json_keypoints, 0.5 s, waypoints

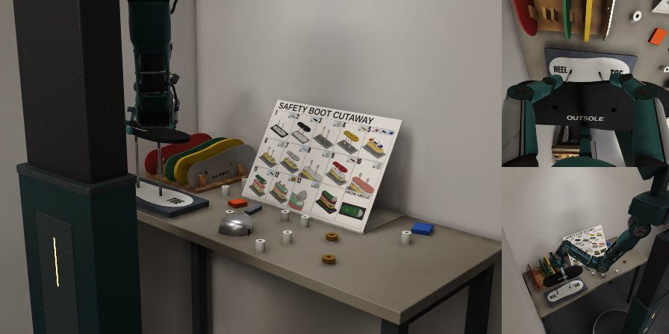R 385 357 270, 0 -1 -100, -49 -87 1, 106, tips 0 -49 154, 45 26 156, -72 41 151. Base. Camera -824 -1047 662, 73 63 -27, 65 -76 0
{"arm": {"points": [385.0, 358.5, 389.6, 415.6, 412.2, 269.0, 354.5, 302.0, 270.2], "thumb": [0.0, -49.0, 153.8], "index": [45.1, 26.0, 155.6], "middle": [-71.7, 41.4, 150.6]}, "base": [0.0, 0.0, 0.000]}

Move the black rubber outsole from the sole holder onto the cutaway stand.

{"arm": {"points": [384.5, 359.3, 274.5, 416.2, 403.7, 153.9, 361.6, 306.1, 155.5], "thumb": [0.0, -34.4, 150.9], "index": [15.6, 9.2, 149.0], "middle": [-16.0, 9.1, 148.7]}}
